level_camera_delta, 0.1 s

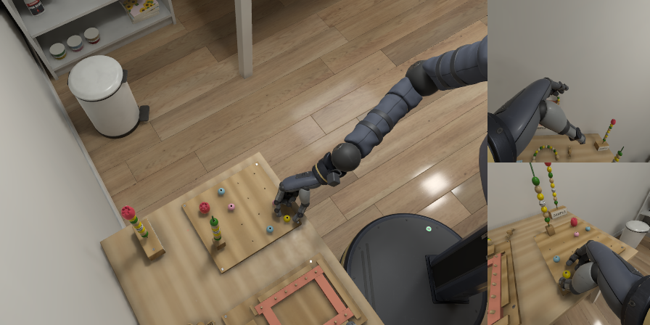R 85 1125 396, -21 74 -64, -95 0 31, 17, tips 15 24 125, 15 69 126, 7 44 74, -10 40 66, -22 39 60. L 116 744 39, -75 38 55, 67 42 61, 96, tips 15 12 123, 21 -106 124, 4 -106 125, -13 -107 122, -28 -104 102. Base. Camera 1154, -3 90 44, 100 3 0

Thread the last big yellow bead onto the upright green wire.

R500512500500500500492t500505500i501492500m500500500r500500500l500500500 L500500500 B500500500
